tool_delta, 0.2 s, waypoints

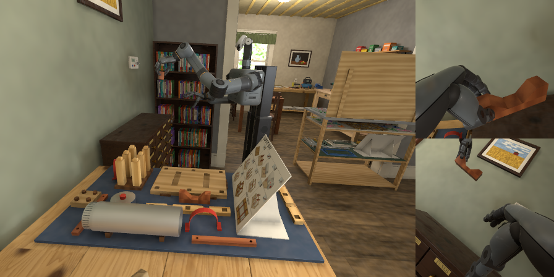R -141 308 1744, -71 65 -28, -61 -76 -22, 96, tips 17 -13 122, 29 106 123, 6 107 125, -18 107 121. L -303 69 1425, -31 92 25, 92 23 31, 24, tips 17 -26 123, 25 -67 124, 6 -67 125, -14 -60 121. Base. Camera 1322, 2 34 94, 100 -5 0

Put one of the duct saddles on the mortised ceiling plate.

R500500499t500500500i500500500m500500500r500500500 L501501500500500500485t504472490i499517494m500511496r500500500 B560500498
